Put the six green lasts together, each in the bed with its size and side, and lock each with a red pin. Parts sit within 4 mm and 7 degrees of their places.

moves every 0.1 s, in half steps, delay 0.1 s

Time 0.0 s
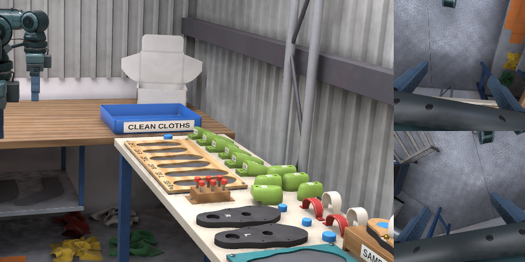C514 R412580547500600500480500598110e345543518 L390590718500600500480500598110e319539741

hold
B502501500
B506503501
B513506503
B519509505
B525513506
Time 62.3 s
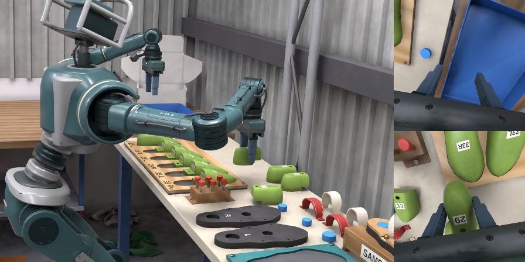C514 R546630719501600500466501594047e517592651 L467612866500600501459499591060e397586871

R403502548
R405500548
R405500548
R405500548e519492552
R405500548e520488558
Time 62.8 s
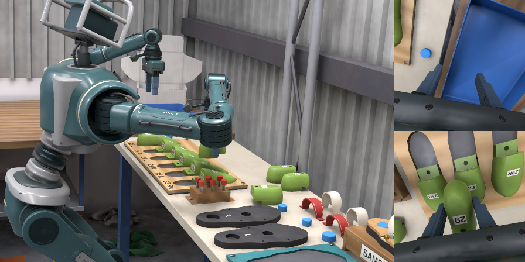C514 R520630732501600500466500594047e521592659 L467612866500600501459499591060e397586871

R407500547e518490572
R405502546e517490580
R410508545
R433536534
R456558523
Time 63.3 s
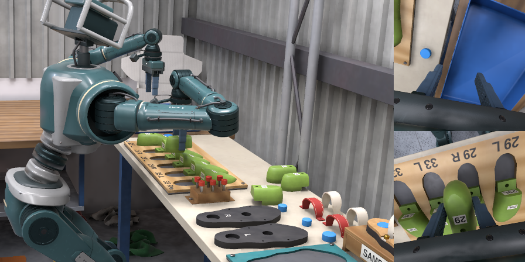C514 R494631746500600500466500594047e527589679 L467612866500600501459499591060e397586871

R479554510
R495538503
R500518500
hold
hold
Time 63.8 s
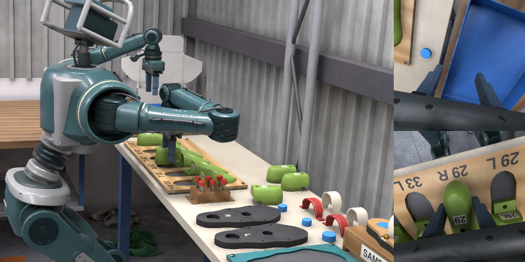C514 R488643749500600500466499594047e527596685 L467612866500600501459499591060e397586871

R508506502
R513514505498500500500
R509516504
R504514501
R502510500
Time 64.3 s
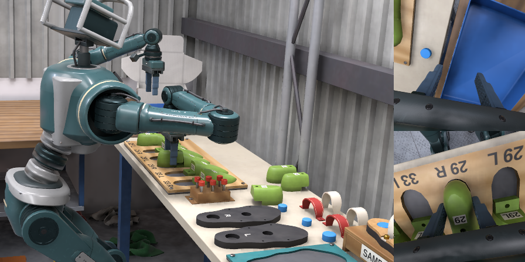C514 R490645750500600499466500594047e527597685 L467612866500600501459499591060e397586871

R500508500
R500504500
hold
hold
R500500500500500500510
R500500500500500500508
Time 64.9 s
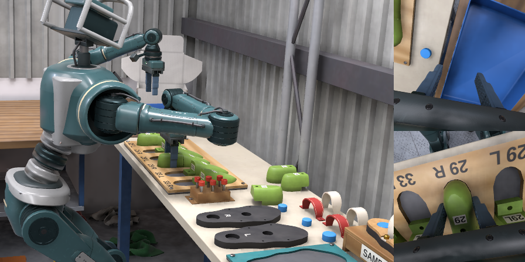C514 R490647750500600500466500594047e527598684 L467612866500600501459499591060e397586871

hold
hold
R500492500
R500476500
R500452500
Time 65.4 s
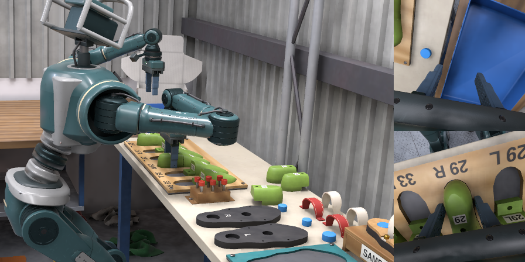C514 R490646750500600500466500594055e527598684 L467612866500600501459499591060e397586871

R500426500
R500424500
R500448500
R500474500
R500490500
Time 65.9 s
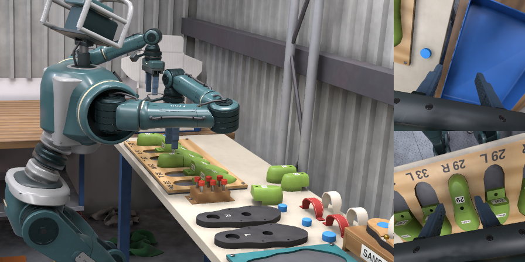C514 R490630750500600500466500594055e527589685 L467612866500600501459499591060e397586871

hold
R500500500
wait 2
B500498500
B499495500
B499493500
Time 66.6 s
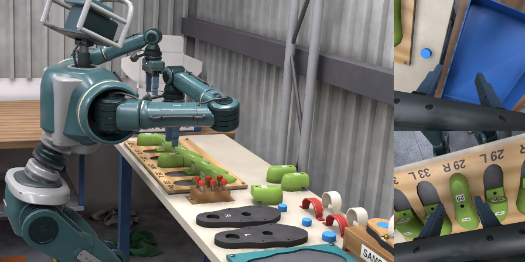C514 R491629749500600500466500594055e527588685 L467612866500600501459499591060e397586870

B499491500
B499488501
B499486501
B498484501
B498482501
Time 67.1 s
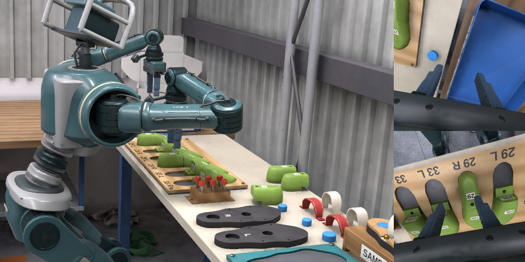C514 R492629743500600500465500594055e529588680 L469612859500600501459499591060e399586865

B498480501
B498478500
B497476500
B497474501
B497472502
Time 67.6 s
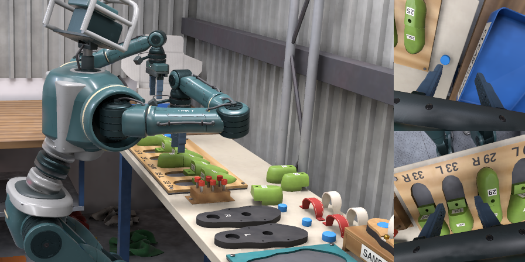C514 R496629732500600500465500594055e533588669 L472612848500600501459499591060e402586854

B497471501
B496469501
B496468501
B496466502
B496466501
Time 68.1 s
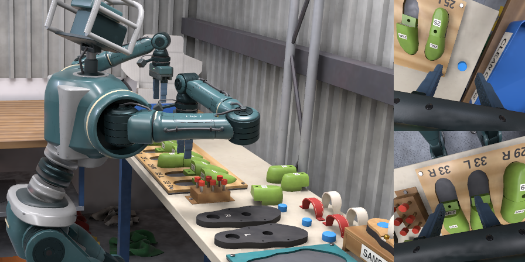C514 R501629716500600500465500594055e538588654 L477612832500600501459499591060e407586838

B496464501
B496464501
B496463502
B496462502
B496461502
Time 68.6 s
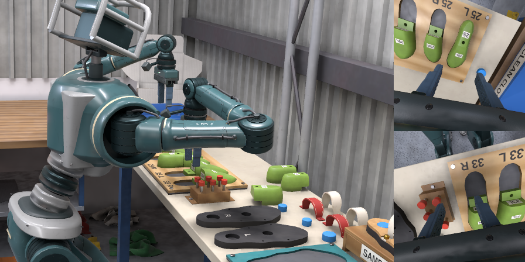C514 R508629697500600500464500593055e545588635 L482612813500600501458499591060e412586819

B496460501
B496461501
B496461502
B495461502
B495461501
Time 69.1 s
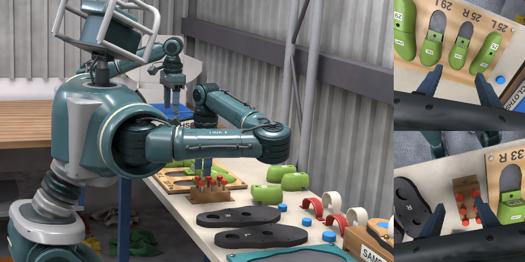C514 R515629677500600500464500593055e552588615 L489612792500600501457499590060e419586798

B496461501
B496462502
B496462502
B496462501
B496463501
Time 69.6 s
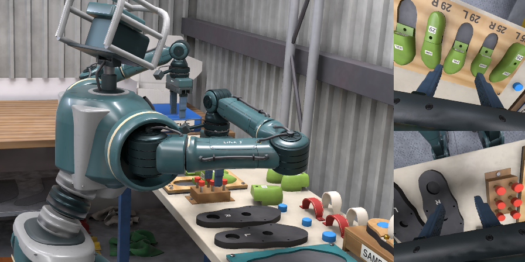C514 R522629656500600500463500593055e559588595 L495612772500600501457499590060e425586777

B496465501
B496466502
B496467502
B497468501
B497470501
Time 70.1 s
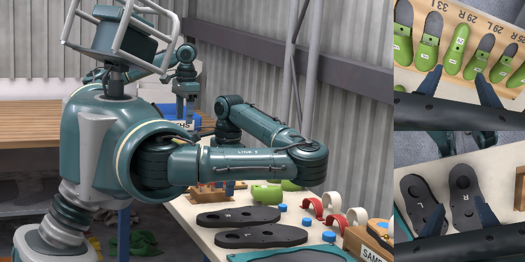C514 R528629639500600500463500593055e566588578 L500612754500600501456499590060e430586758

B497472501
B497473501
B497475501
B497477501
B497479501
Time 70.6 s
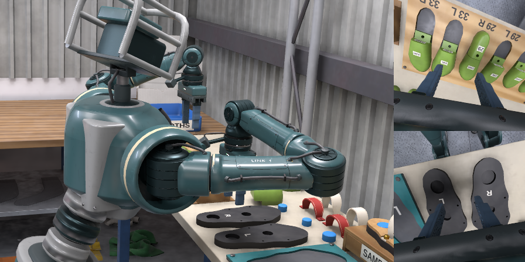C514 R533629625500600500462500593055e572588563 L505612740500600501456499590060e435586744

B498481501
B498483501
B499485500
B499487500
B499489500
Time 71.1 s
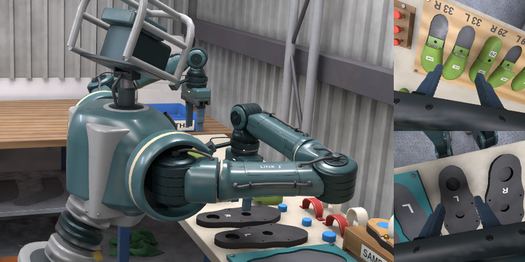C514 R536629616500600500462500593055e575588554 L508611731500600501456499590060e438586734

B499492501
B499495500
B499497500
hold
hold
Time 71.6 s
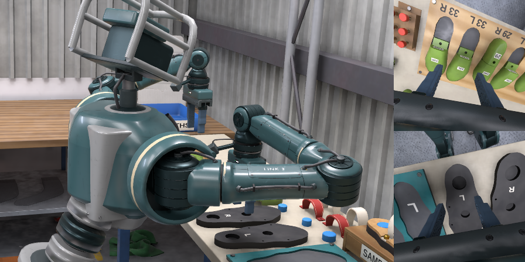C514 R537629612500600500462500592055e577588550 L509612728500600501456499590060e440586730

hold
R500484500500500500497e499478496
R503466497500498500500e496456491
R518448486500490500500e496462474
R539440472500480500500e494462447
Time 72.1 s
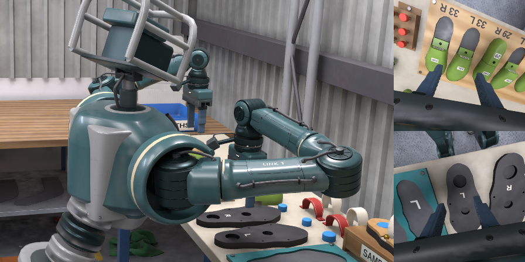C514 R538624612500600500460501592052e576583549 L509611728500600501456499590060e440586730

R564460455500468500500e489476422
R578486444500456500500e488504407
R588498438500448502500e481506403
R590500437500444500500e477510411
R588500438500438498500e478524425
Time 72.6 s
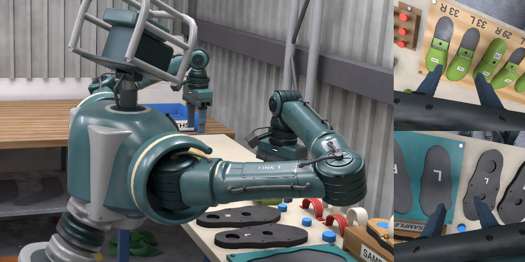C514 R558617597500600500429500570052e572580528 L509611728500600501456499590060e440586730

R588502436500432500500e477526437
R588502436500426500500e476520443
R588500438500422498500
R590500438500418498500
R590500437498414498500
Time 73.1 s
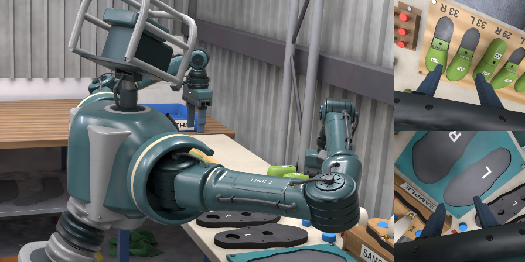C514 R582617579499600501401499510052e565585511 L509612728500600501456499590060e440586730

R588500438500412498500
R588500438500412498500
R590500438500416498500
R592500439500418498500e502496502
R590500438500420498500e505492507
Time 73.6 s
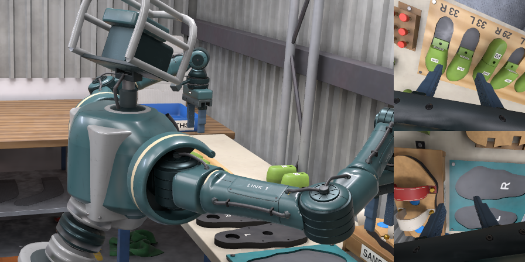C514 R606617561499600501424500435052e562588505 L509612728500600501456499590060e440586730

R590500438498426498500e507492514
R591500441498432498500
R591502443500438498500
R587516442501442496500
R578534448501450496500
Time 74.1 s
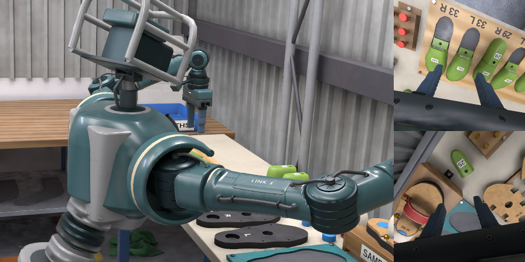C514 R630618543499600501479500402052e566586511 L509612728500600501456499590060e440586730

R555560465498458498500
R532580485498468498500
R515568495498482498500
R508546500
R504520501
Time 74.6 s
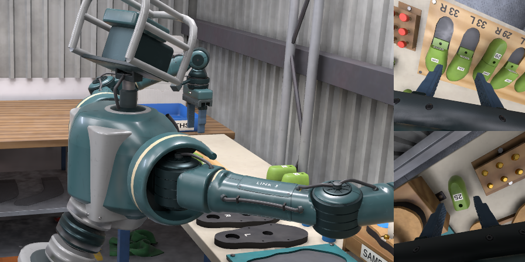C514 R641634535499600500508500400052e569590516 L509612728500600501456499590060e440586730

hold
hold
R502522502500496498500
R505546505500492498500
R503554505
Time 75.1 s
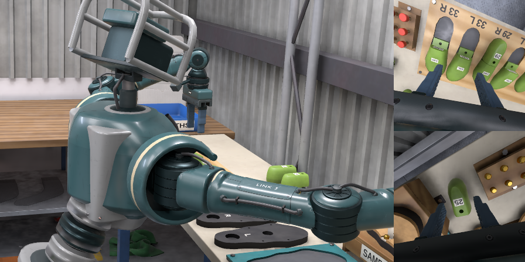C514 R641639536501600500510500401052e569592516 L509612728500600501456499590060e440586730

R502550502e498512498
R500534500
R500518498500500500460
R500508500502500500460
R500502500502500500460
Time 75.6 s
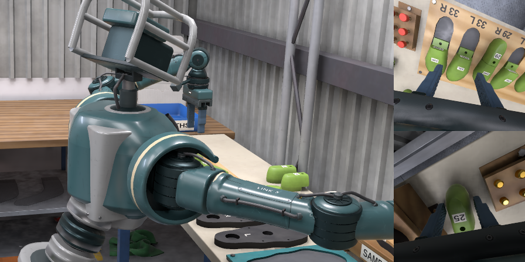C514 R641649536500600500512500401047e569596516 L509612728500600501456499590060e440586730

R500500500500500500460
R500498500498500500490
R500486500500500500490
R500468500500500500490
R500440500
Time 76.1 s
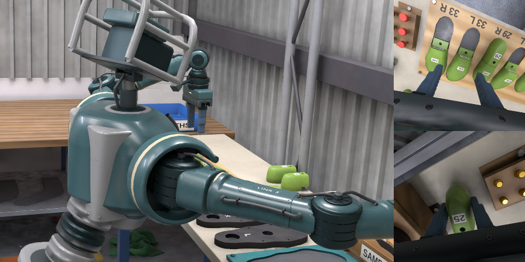C514 R641647536500600500512500401041e569596516 L509612728500600501456499590060e440586730

R500416502
R500400500
R498396500
R495394503500508500500
R490402510500518500500
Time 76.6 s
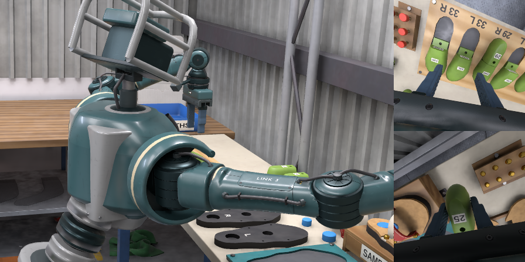C514 R641622536501600500511500401041e570587519 L509612728500600501456499590060e440586730

R466428531500530502500e491470494
R440460554500536502500
R426486565500540500500
R422500571502542500500e482506461
R420506574502546502500e487500475
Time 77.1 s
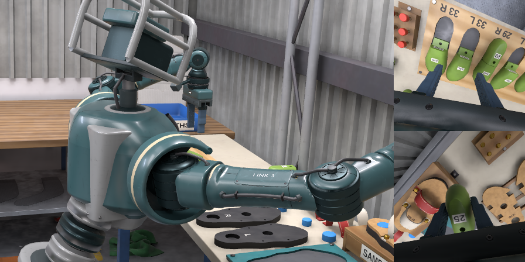C514 R628608549502600500479500402041e568582515 L509612728500600501456499590060e440586730

R420506574502550502500e489494483
R420508574502554502500e495492493
R422506572502556502500e498492500
R420506574502560502500
R420504574502562502500
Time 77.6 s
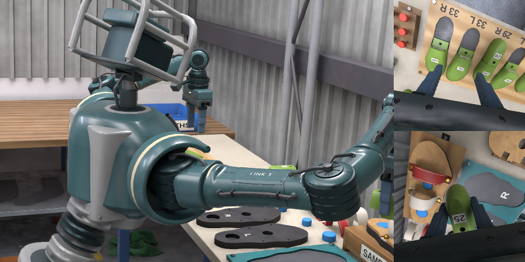C514 R607610569501600500435501424041e565580511 L509612728500600501456499590060e440586730

R421506574502564502500
R421506574502568502500
R421506574500568502500
R420504572500568502500e515482542
R422504572502568500500e512476546
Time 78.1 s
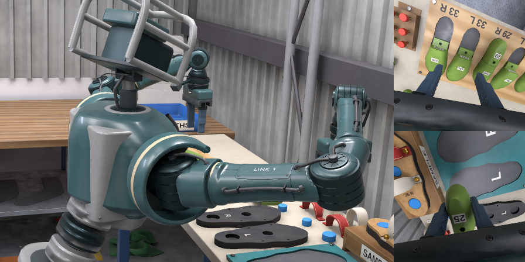C514 R586611590501600500403501477041e568578518 L509612728500600501456499590060e440586730

R421504574502570500500e512474554
R420506574502568502500e512474564
R420504572500564502500e509472570
R422504572500562500500
R422504572502558500500
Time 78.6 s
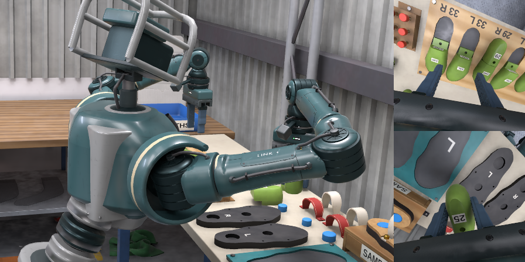C514 R564612610501600500408501539041e572571535 L509612728500600501456499590060e440586730

R422504572502554500500
R422502572502552500500
R422502572500548500500e482468588
R422504572500544500500e474466588
R422504572502542500500e469476589
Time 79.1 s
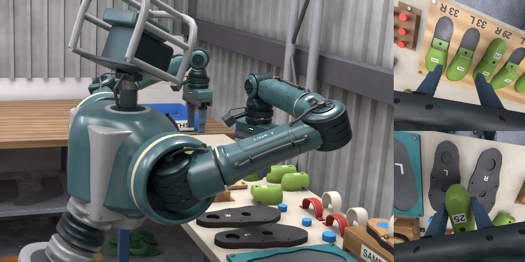C514 R543613631501600499438501578041e570563558 L509611728500600501456499590060e440586730

R424502571502538500500e467490589
R427502569502532502500
R432504563502524502500
R451502544502512500500
R471500528
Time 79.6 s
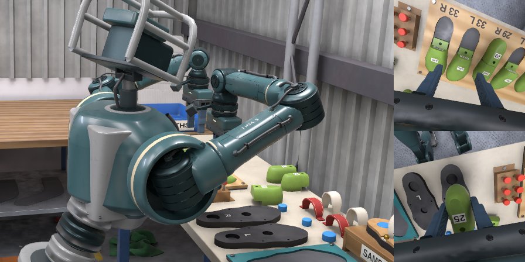C514 R523614649500600499463501593041e561559583 L509612728500600501456499590060e440586730

R487500513
R497500503500500500500
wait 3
B500501500
B500503500
B501506500
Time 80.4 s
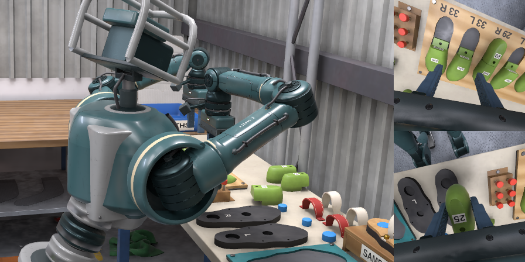C514 R521614652501600500463500593041e558559587 L509612728500600501456499590060e439586730

B501508500
B501511500
B501513500
B502515499
B502517499
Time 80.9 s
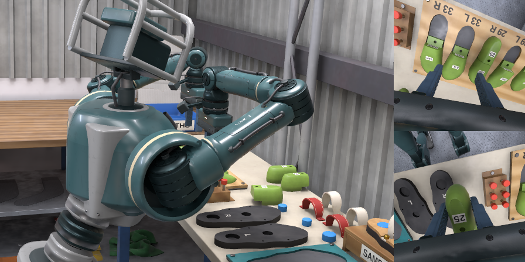C514 R519614657501600500463500593041e557559592 L507612733500600501456499590060e438586735

B502519500
B502521500
B502523499
B502525499
B503527499
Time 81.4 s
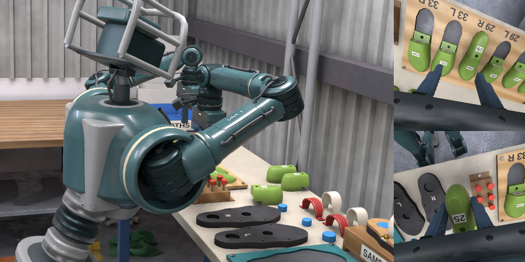C514 R515614667501600500464500593041e553559602 L504612743500600501456499590060e434586745

B503529500
B503530500
B503532499
B504533499
B504534499
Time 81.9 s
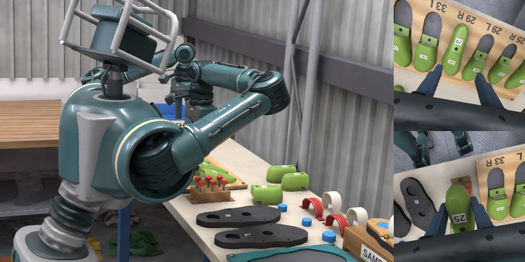C514 R510614682501600500464500593041e547559617 L498612758500600501456499590060e429586760

B504535499
B503537499
B503537499
B504538499
B504538499
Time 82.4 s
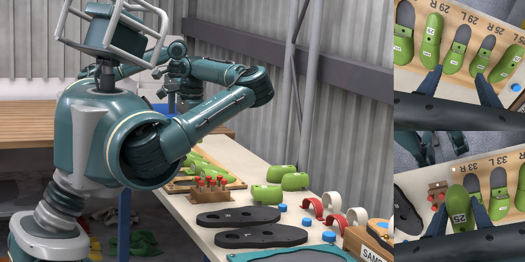C514 R503614701501600500464500593041e540559635 L492612777500600501457499590060e422586779

B504539500
B504539500
B504540499
B504539499
B504539499
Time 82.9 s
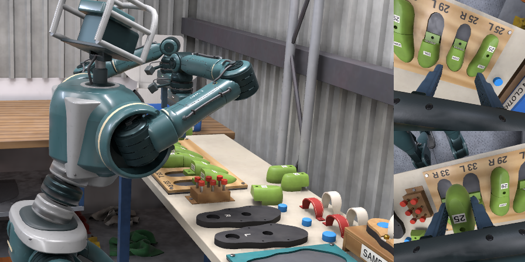C514 R496614721501600500464500593041e533559656 L485612797500600501457499590060e415586800

B504539499
B504539499
B504538499
B504538499
B504537499
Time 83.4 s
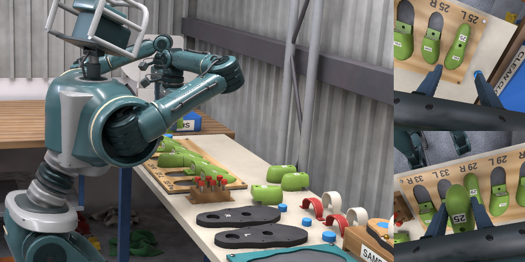C514 R489614741501600500465500594041e525559676 L478612817500600501457499590060e408586820

B504536499
B504534499
B503533499
B503532500
B503531500
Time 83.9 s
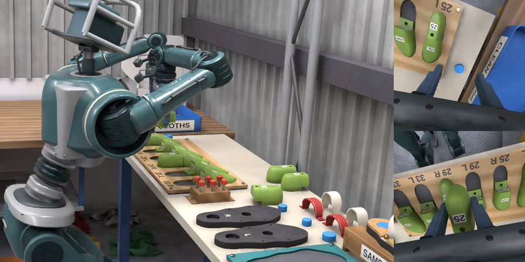C514 R482614760501600500465500594041e519559694 L472612836500600501457499591060e402586839

B503529499
B503527499
B503526499
B502524500
B502522500
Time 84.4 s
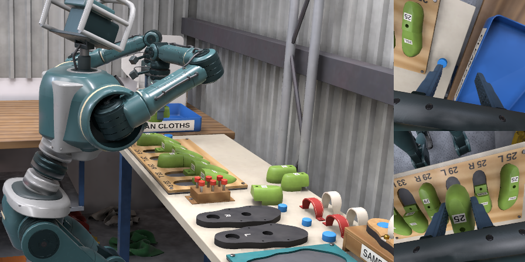C514 R477614775501600500465500594041e513559709 L467612851500600501458499591060e397586854

B502519500
B502518499
B502516499
B501513500
B501511500
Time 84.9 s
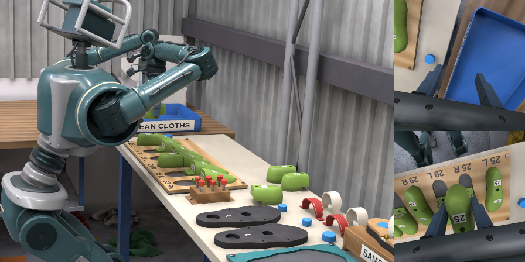C514 R474614785501600500465500594041e510559719 L464612861500600501458499591060e394586865

B501509500
B501507500
B500504500
hold
hold
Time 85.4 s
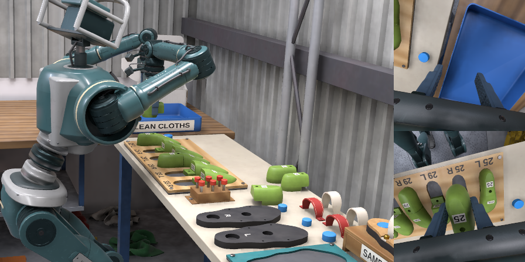C514 R472614789501600500465500594041e508559723 L462612865500600501458499591060e393586869

hold
hold
R500514500
R500534498
R502560498
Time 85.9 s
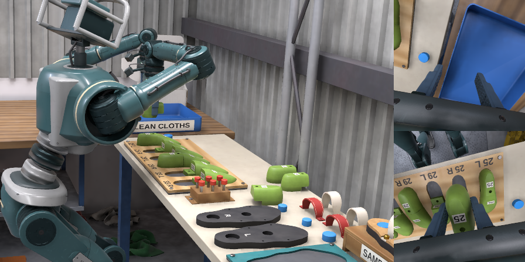C514 R472615789501600500465500594041e509559723 L462612865500600501458499591060e393586869

R502582500
R500592500
R500590500e507538514
R500566500e504528511
R500540500e500516508
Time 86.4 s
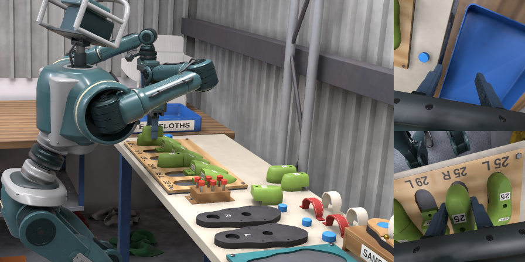C514 R472637789500600500465500594041e511569726 L462612865500600501458499591060e392586869

R500518500
hold
R500500498
hold
R502500500
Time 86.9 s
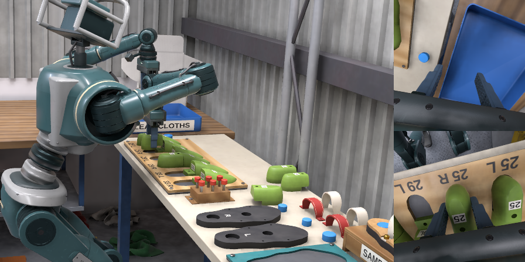C514 R472643789500600500465500594041e512572727 L462612865500600501458499591060e392586869

R506506501498500502500
R510512502
R508514502
R504514501
R502512500
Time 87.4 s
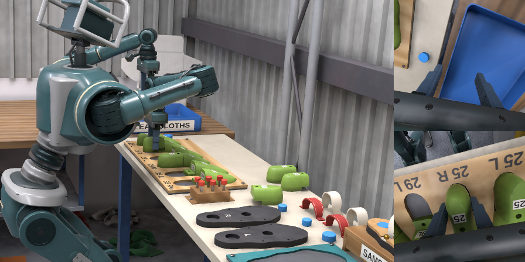C514 R474645789500600499465501594041e512573727 L462612865500600501458499591060e392586869

R502508500
R500504500
hold
R500500500
hold
R500500500498502500510
